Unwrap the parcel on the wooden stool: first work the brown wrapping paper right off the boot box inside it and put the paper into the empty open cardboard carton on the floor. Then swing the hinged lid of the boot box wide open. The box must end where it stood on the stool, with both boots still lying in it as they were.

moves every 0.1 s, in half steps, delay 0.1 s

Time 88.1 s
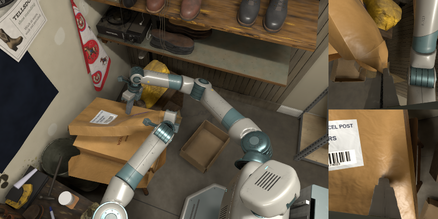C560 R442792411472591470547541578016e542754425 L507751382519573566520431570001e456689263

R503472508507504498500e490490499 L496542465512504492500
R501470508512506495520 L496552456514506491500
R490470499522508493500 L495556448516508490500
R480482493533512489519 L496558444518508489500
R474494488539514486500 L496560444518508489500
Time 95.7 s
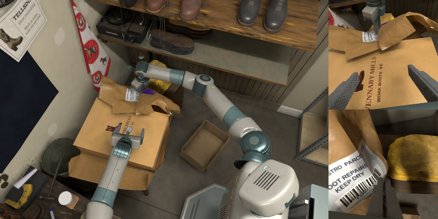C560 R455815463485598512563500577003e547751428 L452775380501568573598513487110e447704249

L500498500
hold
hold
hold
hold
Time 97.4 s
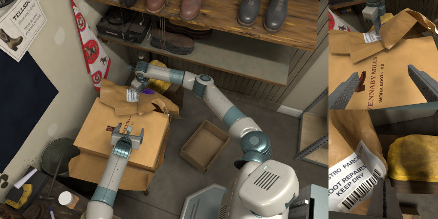C560 R455815463485598512563500577003e547751428 L452775380500568573598514487110e447704249

L515514550504498501500
L522524581504496501500
L526530600506496502500
L529534613506494502500
L530534617507494504500e547552613
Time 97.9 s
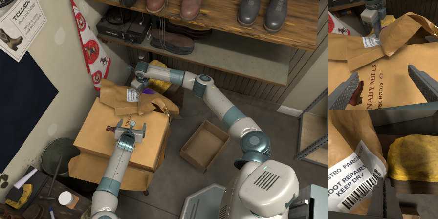C560 R455815463485598512563500577003e547751428 L456780396498566575598515489110e452709264

L532534618507494504500e556552615
L532532618507494504500e562554611
L532534618507494504500e571560610
L530534617507494504500
L528540604507494504500
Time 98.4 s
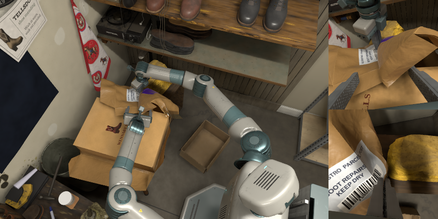C560 R455815463485598512563500577003e547751428 L462788421494563577598518493110e464720287

R501494496 L523544586
R501484493 L513548554506496502500
R499472486 L507548525
R500456479 L502540501
R498446472500498500500 L501528490
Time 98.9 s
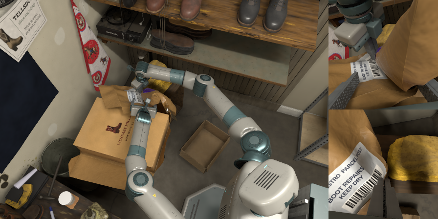C560 R455812462484598513563500577002e547750429 L464797432492561579598519495110e474731297

R501442474500498500500 L499514489502500501497
R504444480500500500500 L499508492500500500509
R508448494502500501500
R512452505503502503500
R514456515505502504500
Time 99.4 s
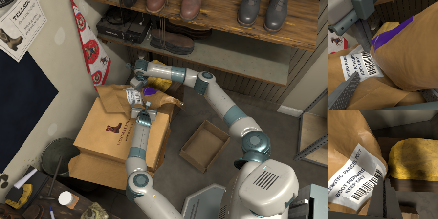C560 R455802459483598514563499578002e549746430 L464799432492561579598519495110e473733296

R514456520506502502500
R514456523506502502500
R514456526507502504500
R516454530509504505500 L501500493
R516452533512504505500
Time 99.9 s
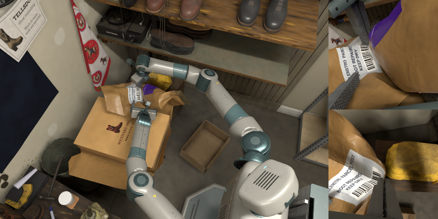C560 R457795462482597516562499578003e552744432 L464799432493560580598519495109e474733297

R516452533512506505500
R515456532512506505500
R513464527
R510470525 L493508486497494497500
hold
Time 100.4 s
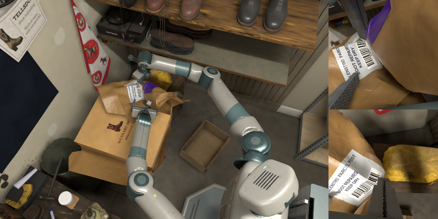C560 R458791464480596518563498578003e554742433 L465798433493560580598520493109e474732297

hold
L492510485
hold
hold
hold
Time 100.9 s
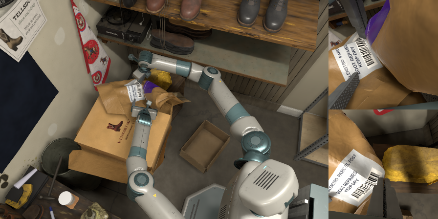C560 R458790465480596519563498578002e554742433 L465798433493560580598521493109e474733297

hold
hold
hold
hold
hold
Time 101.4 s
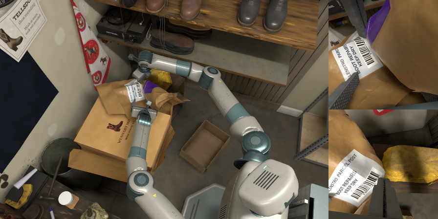C560 R458790465480596519563498578002e554742433 L465798433493560580598521493110e474733297

hold
hold
hold
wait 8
R514472523509504502500
R520462528511504502500
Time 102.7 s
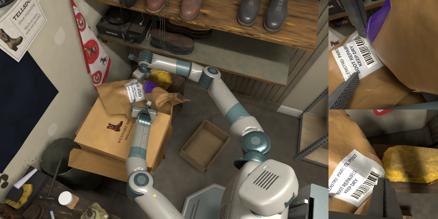C560 R459790465479596519563498578003e554742433 L465798433494560580598521493110e474733297

R526450537513506503500
R531442543514506505500
R534434549517508505500
R538430554519508506500
R541426557520508504500
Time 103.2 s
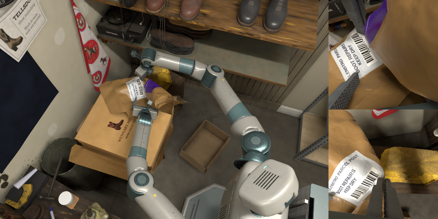C560 R463782470476594523564497577003e559739435 L467798434495559581597521491109e474733297

R541428557520508504500
R539432547517506502500e523484507
R540430551517506502500
R543428551519506503500
R524454524513502503500
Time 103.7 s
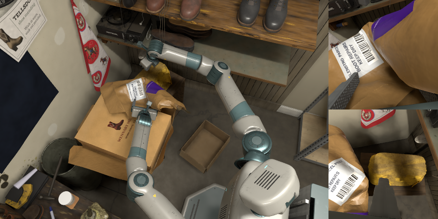C560 R470770478474591532566493574000e565735437 L466798433493559580597521493110e473732297

R512468516
R505480507504500501500
R500492500
R501496498 L495512490
hold
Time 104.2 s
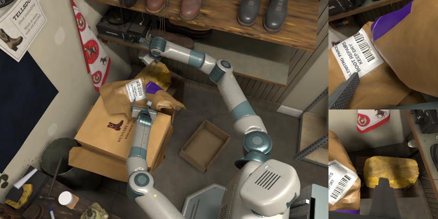C560 R471767479473590535567491574000e567734438 L465798432492559580597522493109e474732297

hold
R500498497 L501498496500500500500
hold
hold
hold
R503496497
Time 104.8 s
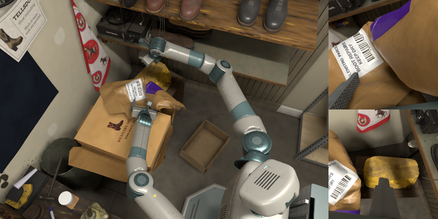C560 R470768479474590535567491574000e567734438 L465798432492559580597522493109e473732297

hold
L501498496
hold
R500496497500500500540
R499500492493500502540
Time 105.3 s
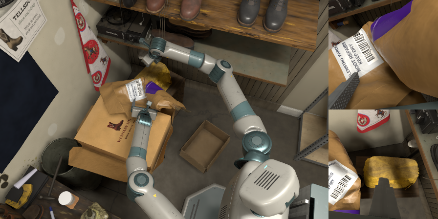C560 R471767479474590534567491574011e567734438 L465798433493559580597522493110e474732297

R498502485485498502540
R494506473473498503540
R492508466465498504540
R489508458459496504540
R489508455455496506535
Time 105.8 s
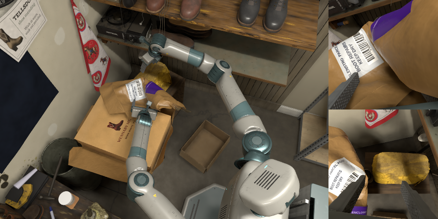C560 R469769474471595514565509575115e565734437 L465798433493559580597522493109e474732297

R490508454452496506500
R490508454452496506500
R489514455456498504500
R487520460462498504500
R483536464475498502500
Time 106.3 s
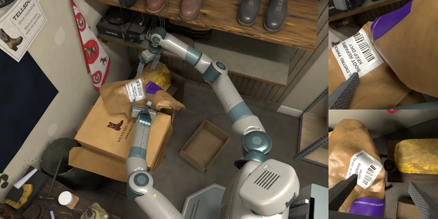C560 R466773465468593483563534570115e559735436 L465798432493559580597522493109e473732297

R481550470
R480560474
R480564477
R483562480
R485556481
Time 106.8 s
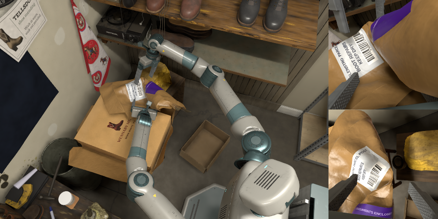C560 R462786461468593480563537569115e557741434 L465798432493559580597522493109e473732297

R488548484
R489544485
R491536486
R494528489
R497518492
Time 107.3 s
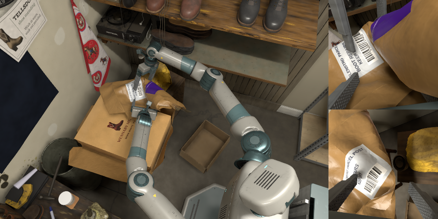C560 R460794458468593480563537569115e557745433 L465798432493559580597522493109e473732297

hold
hold
R500496497500500500460
R500496497500500500460
R501496498500500500460
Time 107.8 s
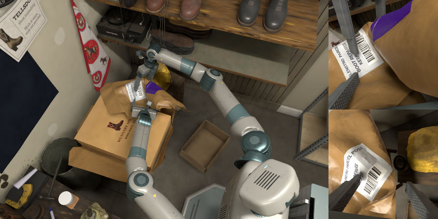C560 R460795458468592480563537569075e556746433 L465798432493559580597522492110e473732297

R501498498500500500460 L501498496
R501498498500500500490
R501498498500500500490
R501498498500500500490
R503496497500500500490
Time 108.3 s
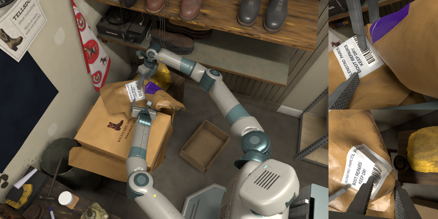C560 R460795458468592479562537569034e556746433 L465798433493559580597522493109e473732297

R501498496500502500490
R501498496500502500490
R501498498502502501490
R501498498502500501490
R501498498503500500490
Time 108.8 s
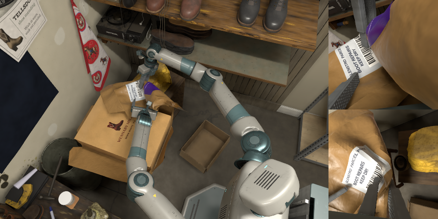C560 R460795458467592479563538568017e557746433 L465798433493559580597522492109e473732297

R501498498501500498491
R501498498501500498494
R501498498500500500495
R501498498500500500495
R501498498500502500495
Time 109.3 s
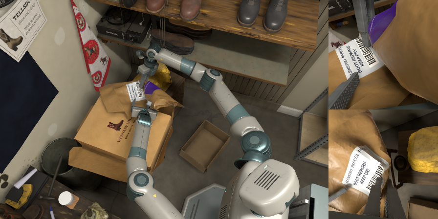C560 R460795458468592479562538569008e556746433 L465798433493559580597522492109e474732297

hold
hold
hold
hold
hold
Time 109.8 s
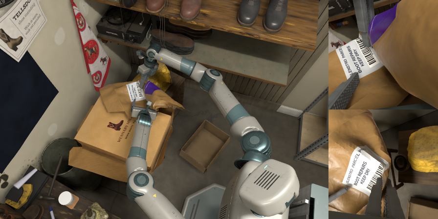C560 R460795458468592479563538568007e556746433 L465798433493559580597522492109e474732297

R508516507508500499500
R512538516515500498500
R520560526524500497500
R522572530527502497500
R522580530527502497500
R520584528525504496500
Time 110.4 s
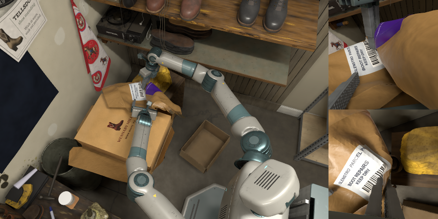C560 R462805462469594489563529572006e561750433 L465798433493559580597522492109e474732297

R520586526525504496500
R517586520522504496500
R518588519522504496500
R517582517522504496500
R515550510524504497500
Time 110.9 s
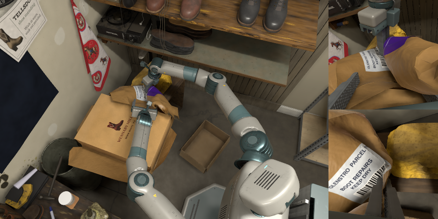C560 R466823467471596505565516574006e564756433 L465798433493559580597522492109e474732297

R511506502527504500500
R509464492530504502500
R508438485531506504500e532492509
R504424477533504505500
R504420471533502505500
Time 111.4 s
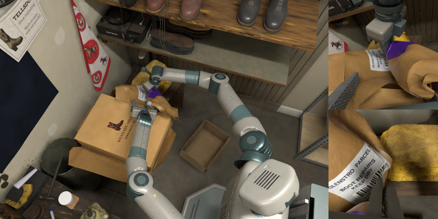C560 R467820467471594521568504573005e570755434 L465798433493559580597522493110e473732297

R504420471533502505500
R504420474533500505500
R509428489530502502500
R516438506526502501500
R523446523521504500500
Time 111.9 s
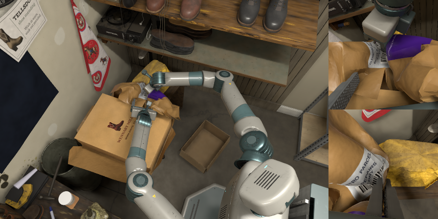C560 R468806464470586542568488573005e574752436 L465797432493558581597522493109e473731296

R529448534521504500500
R532448542523506499500
R533448545525508498500
R533448547525508498500 L495506490
R531452546525508498500
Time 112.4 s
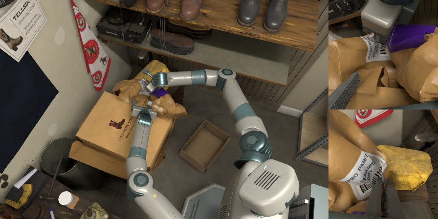C560 R472800469471582550568480571007e577749437 L466796433494558581597523491109e474732297

R525458541
hold
hold
hold
L492510485
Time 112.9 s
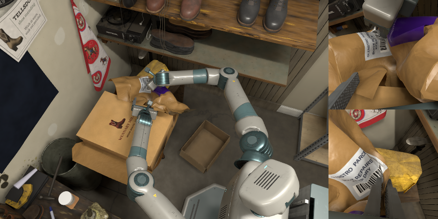C560 R474797471472579554568477569008e578748437 L466796434494558581597523491109e474732297

R511480521
hold
hold
hold
hold
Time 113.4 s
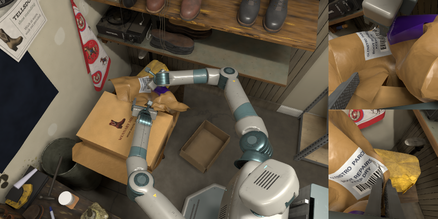C560 R475797472472579555569476569007e579748437 L466797434494558581597523491109e474732297

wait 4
R516476512513508498500
R523468507515514498500
R530458502520520496500
R534450501522522496500
R535446509522520496500
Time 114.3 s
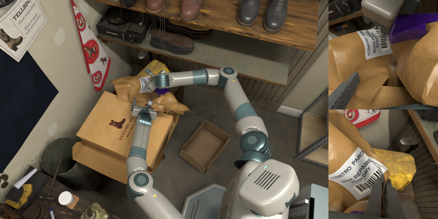C560 R477793470477576561572472563007e577748437 L466797433494558581597523491109e474732297

R537446522520518496500
R538444533518516497500
R540442543518514497500
R540440548520514496500
R542438553520514496500
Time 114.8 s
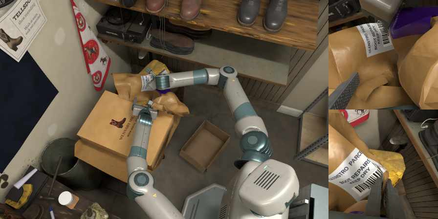C560 R482786472482573566576467557010e578746438 L468796435495557582597523490109e474732297

R542440553522514496500
R542444553522514496495
R536456544520514496494
R531466538515512495494
R526470534514510496493 L470514476
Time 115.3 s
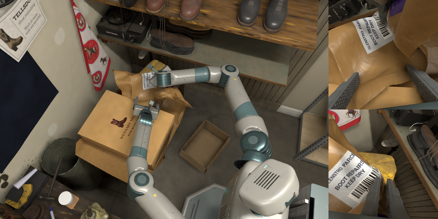C560 R485782475485570570577464553012e579744438 L468796434496557582597523489108e474733297

R523476528513508498494
R520478526513508498494
R519478524513508498494
hold
hold
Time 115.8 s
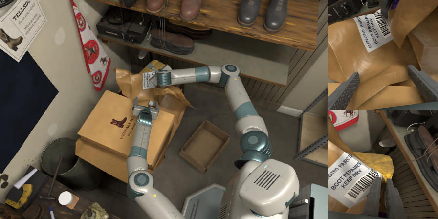C560 R485781476486570570576463553011e579743438 L468796434496557582597523489108e474733297

hold
hold
hold
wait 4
R515492516
R511506512 L477510480
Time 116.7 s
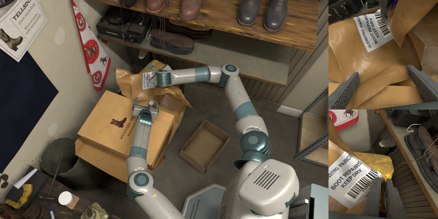C560 R485781476486569571576462553011e579743438 L468796434496557582597523489108e474733297

R507524504 L482504481
R504540498 L489496482
R501552496504506498500 L495486485
R501562498501504498500 L502480489
R505566510497500500500 L509474492
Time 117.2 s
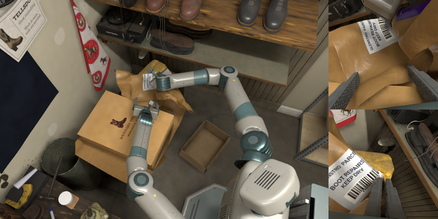C560 R485790476488567573578461549005e578747437 L468795433494559581597522491109e473730296

R511572521493498499500 L521474497498496499500
R516572530490496499500 L530484497503502497500
R518574534490496499500 L534496495504508495500
R515576532491494498500 L532506494505510494500
R513578527491496498500 L531508492505510494500
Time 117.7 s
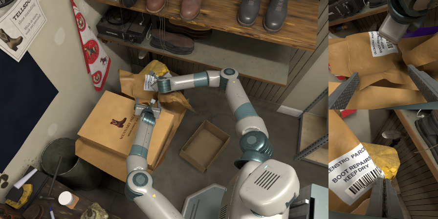C560 R487804481487571569577463552004e581750437 L472793433496558581597520491109e472729296

R513580525491496498500 L522506493
R513578522493496499500
R511570518493496499500
R509556514 L504498495500502500500
R506534508 L504498495
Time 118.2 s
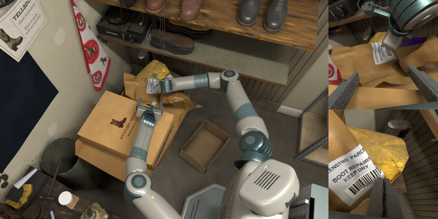C560 R490821486487575564574465557004e582754436 L475794432500557582597519487109e472730295

R503516505
hold
hold
hold
hold
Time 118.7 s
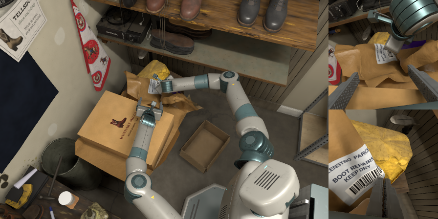C560 R490824487486576564574465557004e582754436 L475794432500557582597519487109e472730295

hold
hold
L504498495
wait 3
L503506500
R500494497 L502514504
R498480493 L501522508e521516518
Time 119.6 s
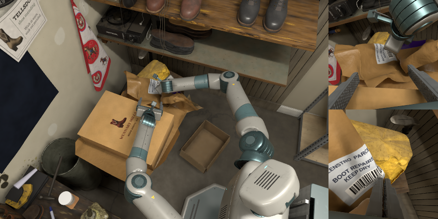C560 R490824487486576564574465557004e582754436 L475795433501557582597518487109e472731296

R496462489503500500500 L499522510e525510520
R492440485504502501500 L500514506
R490426481507502501500
R489416479509502502500 Le506508505
R489416477509502502500 L501498496500498500500e503514503
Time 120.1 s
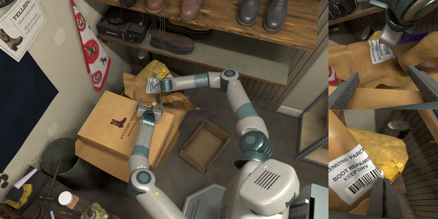C560 R489813484487574566575464556004e582751437 L475798435500557582597518487109e475731298

R487416475509504502500 Le501516498
R487418473509506502500
R485418471511506502500
R488420468511506502500
R490420472513508501500
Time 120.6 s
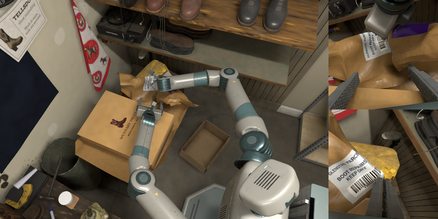C560 R486795479488568572577461550005e579748437 L475798434500557582597518487109e475732298

R494424476513508501500
R501434493
R509444511
R516450527504502501500 L502498494
R518452534504502501490 L502500491
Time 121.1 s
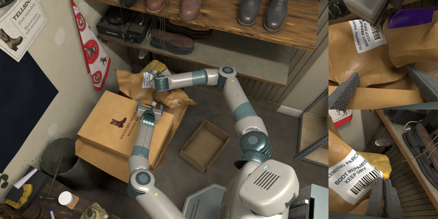C560 R486784479490566575578459547006e577745438 L475798434500557582597519487109e475732298

R521454537506504500500 L499500489
R526448544 L496502486
R527444548508506499500 L495504482
R529442552511506499500 L493508481
R531438556 L490512478
